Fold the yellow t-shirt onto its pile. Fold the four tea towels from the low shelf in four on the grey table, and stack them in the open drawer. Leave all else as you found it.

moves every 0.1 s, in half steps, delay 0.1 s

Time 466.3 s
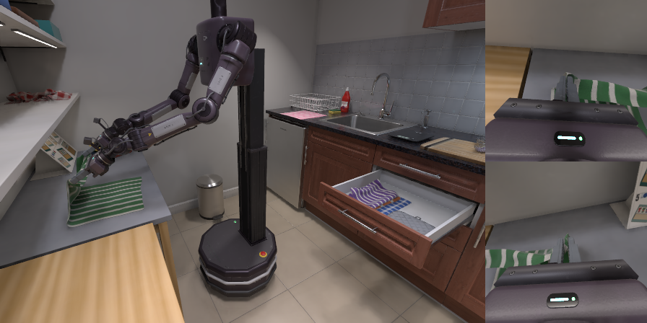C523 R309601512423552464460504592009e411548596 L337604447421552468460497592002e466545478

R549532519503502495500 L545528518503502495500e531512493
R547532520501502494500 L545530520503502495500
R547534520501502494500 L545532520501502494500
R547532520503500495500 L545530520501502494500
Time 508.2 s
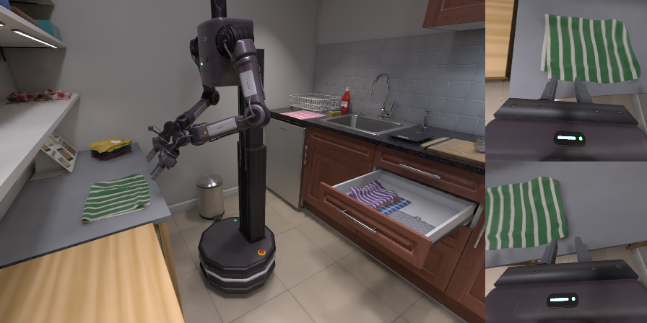C523 R365625548438572469459503591034e449551631 L395620484436573477462496592034e513551480

R473534485498494501500 L485550471499492504500e465508510
R476528488498496501500 L487542478500492502500e465506508
R484520492500496502500 L491532485500494502500
R489512495 L494522490
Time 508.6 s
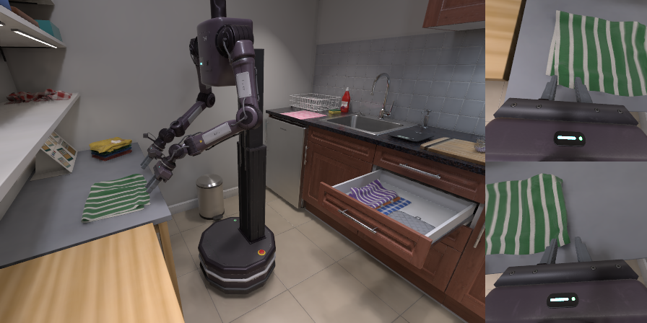C523 R358633544438571466455504589034e443553625 L390631476436571471455496589034e506553483

R494506499 L497510495498498500500
L500502500
L501500502500500500500
hold
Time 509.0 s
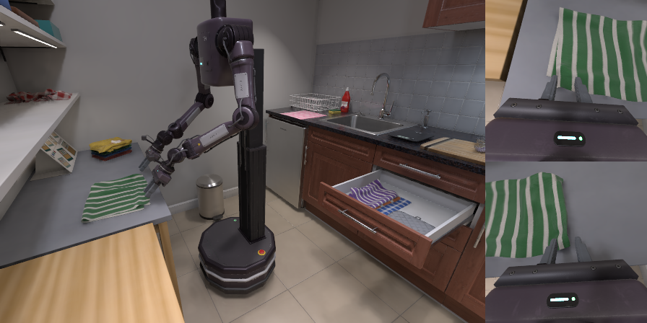C523 R356635543438571465454503589034e441554623 L389635475437571469453497588034e503553484

hold
R502498500 L502498500
hold
R501498502
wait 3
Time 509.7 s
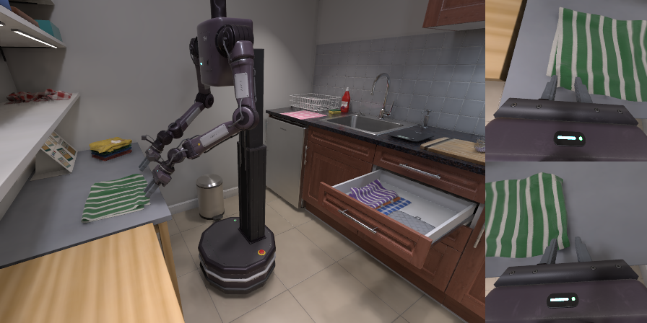C523 R356635543438571465454503589034e441554624 L389635475436571469453497588034e503553484

R501512496 L501512494
R500524494500500500497 L499524489500500500497
R496528491 L497528487
R496526491 L497526489
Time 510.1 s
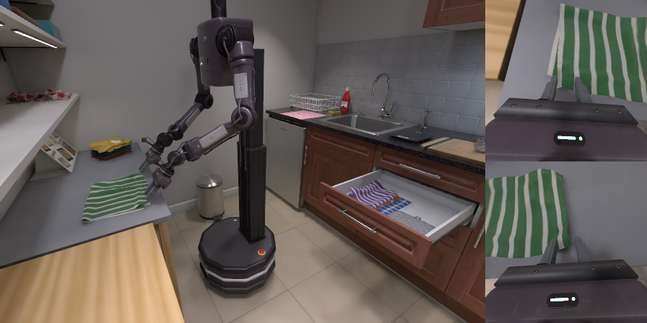C523 R356638542438571465454503589034e441554621 L389638474436571469454497588034e501554484

R500520494 L500520492
R500512498 L500512498
R501508502 L500508500
R500506502 L500506502
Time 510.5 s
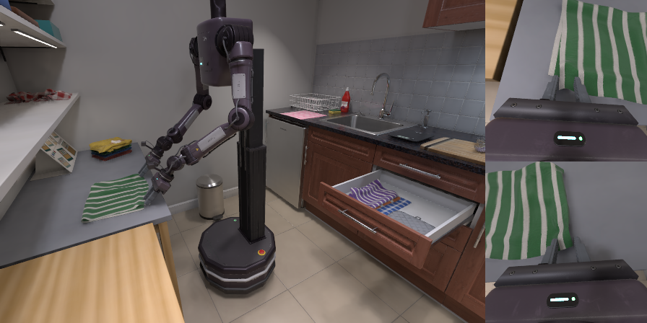C523 R355643541438571465454503589031e439555618 L388643472437571469453497588031e498554485

R500508500 L500508500
R500506498500500500495 L500506500500500500496
hold
R502502499500500500490 L501502502500500500490
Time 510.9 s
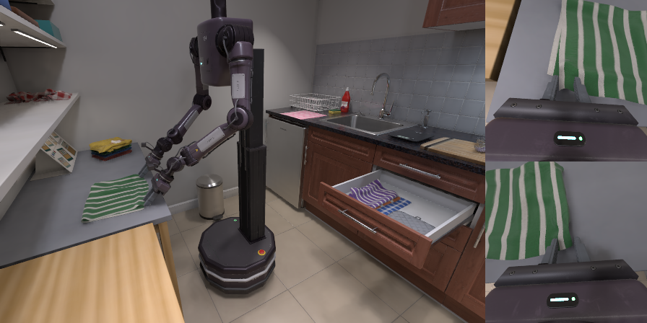C523 R355644541438571465454503589031e438555616 L388644472436571469453497588031e497554486

R503502497 L499502504
R502502499500500500495 L499502506500500500490
R503502497 L501504502500500500495
R502502499500500500494 L500504502500500500490
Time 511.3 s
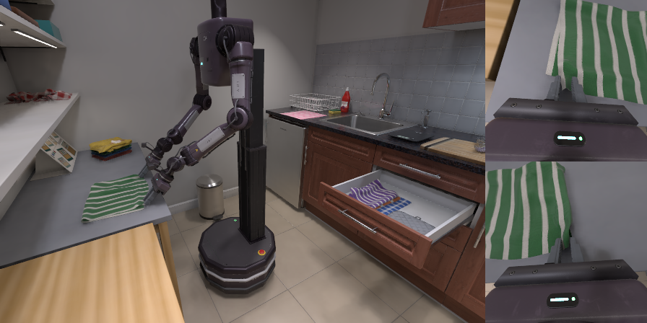C523 R355644540438570465454504588016e438555616 L388644473436570470454496588016e497554486

L501504502
R502502499502500499495 L502504500499500498497
hold
R502502499500500500495 L502504499500500500495
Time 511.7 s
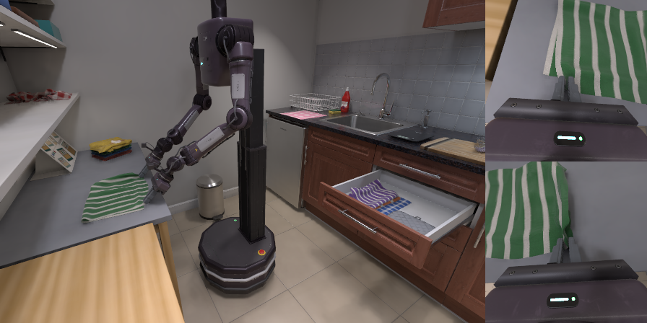C523 R356644539439571465454504588011e438555615 L387644474436570470454496589006e496554487

R505502497500500500495 L502504500
R505502497500500500495 L502504500
R502502499500500500495
hold
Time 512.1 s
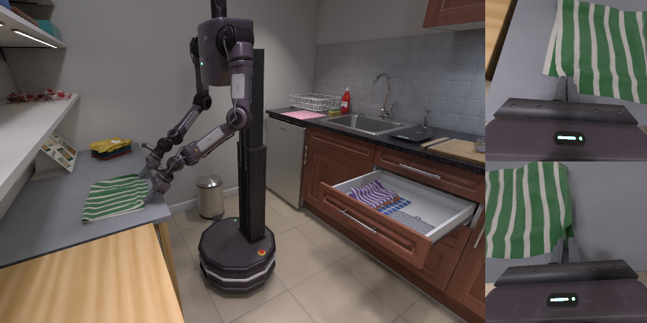C523 R356644539438570464454504588008e439555615 L387644474435570470454496589002e496554487

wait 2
R500494498 L499496498
R497484495 L497486497
R491472494502502500500 L491472494
R489462493 L492462492498502500500
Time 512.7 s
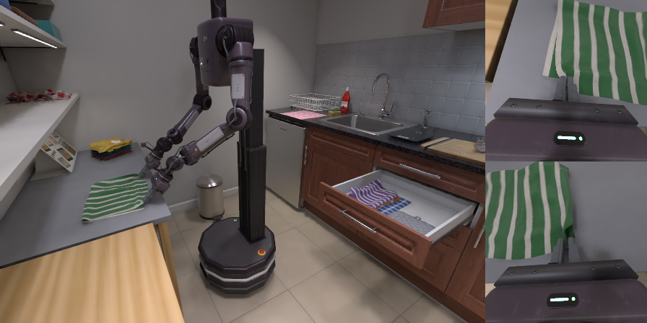C523 R356643538439571464453504588009e439555616 L386643474436570470454496589002e496554486

R489456493500502502500 L490458491
R487456493 L490458491500502502500
R485458492500502502500 L487458493
R485458492500502502500 L487458493500502502500
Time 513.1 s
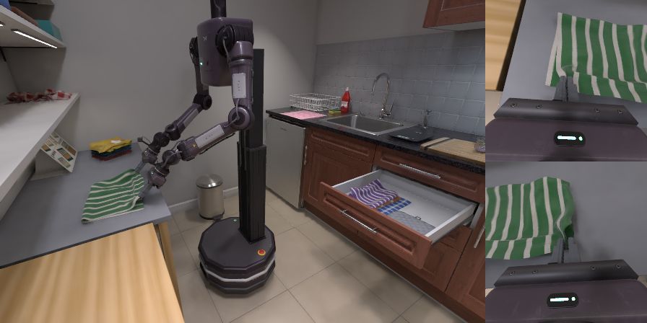C523 R353634536438570465455504589009e439555617 L384634472435570470455496589002e499553484

R487458493500502502500 L488458491
R490460491500502502500 L490460491e501494482
R491468494 L491468494500502500500
R495478497500502500500 L495478497
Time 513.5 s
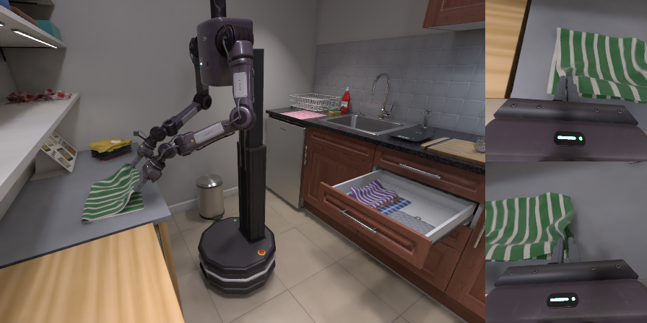C523 R350625534437569466456503590009e439555618 L381625470435570471456496590002e500552480

R498488500 L498488500
R500496500
hold
hold
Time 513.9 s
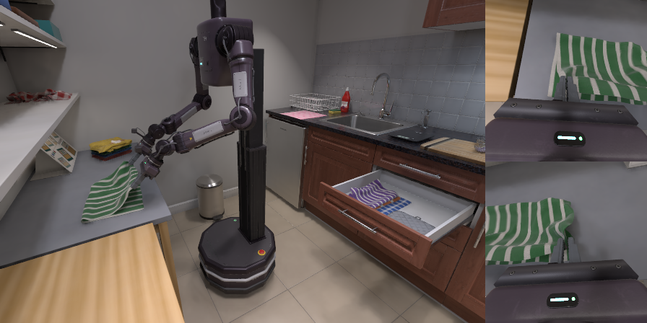C523 R349622534436570467457504590009e438555618 L380622469434570471457496590002e500552479

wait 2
R498492500 L499492498
R492482498 L493482496
R489472495 L487472493500500502500
R485464492 L484466490
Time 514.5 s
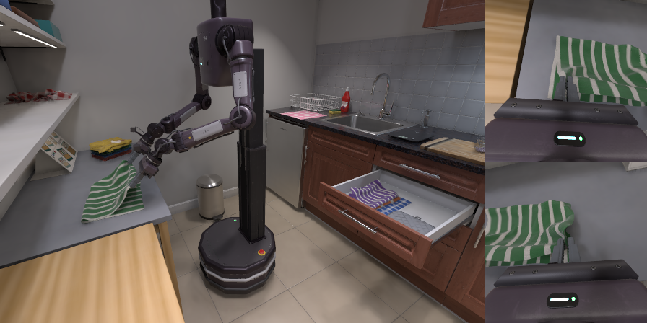C523 R348620533436569467457504590009e438555618 L378620469434570471457496590002e500552479

R482454489500502502500 L480454489
R478446488e480500497 L477446486
R477438486 L475438485498502500500
R477434486 L475434485
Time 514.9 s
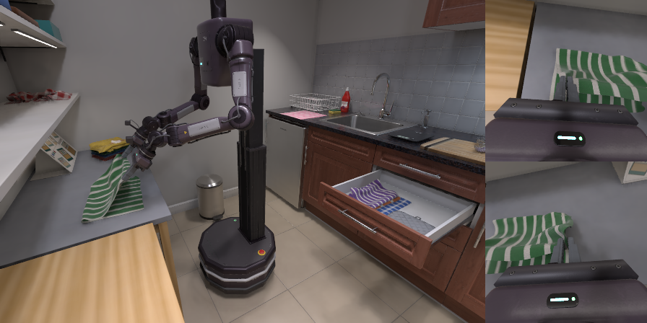C523 R343609530436569467457503590009e435555617 L373609465434569471457496590002e498551477

R480432489 L477432486500500502500
R482430489500502502500 L481432487
R485430492 L486430490500502502500
R487430493 L487430493
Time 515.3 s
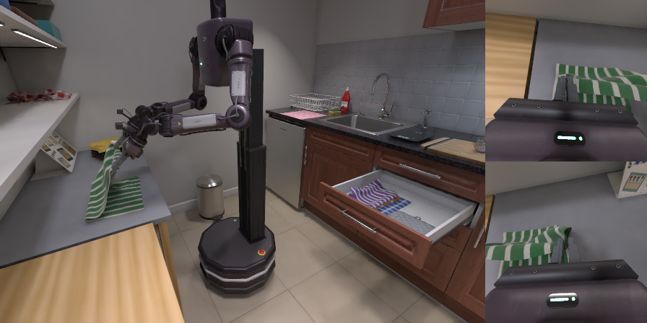C523 R338594527435569467458503591009e432554616 L368594462433569471457496590002e496551475

R493430496 L491430494e485494492
R499430498 L497430497
R500430500 L502430499
R502430500 L502430499
